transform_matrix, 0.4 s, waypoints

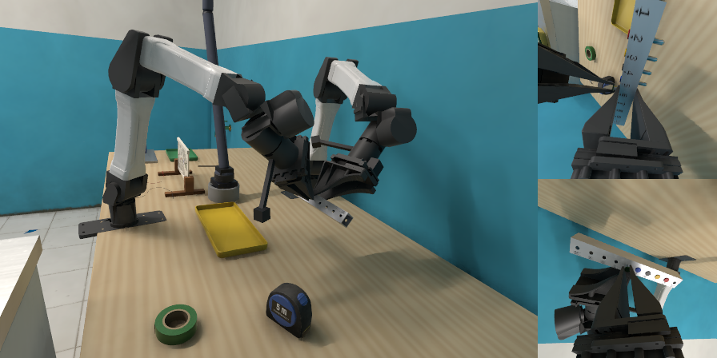R 382 25 152, -7 80 -59, -82 -39 -43, 9. L 371 65 146, 9 -66 -75, -5 75 -66, 25. Camera 828 -361 384, -80 51 -33, 51 85 8
right matrix: 0.571 -0.818 -0.069 0.382 -0.457 -0.386 0.801 0.025 -0.682 -0.426 -0.594 0.152; gripper: 0.009
left matrix: -0.995 -0.045 0.087 0.371 -0.092 0.746 -0.660 0.065 -0.035 -0.665 -0.746 0.146; gripper: 0.025

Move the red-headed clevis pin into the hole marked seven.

right matrix: 0.573 -0.818 -0.056 0.385 -0.464 -0.379 0.801 0.032 -0.676 -0.433 -0.596 0.146; gripper: 0.000
left matrix: -0.995 -0.038 0.096 0.374 -0.093 0.732 -0.675 0.064 -0.045 -0.681 -0.731 0.146; gripper: 0.015
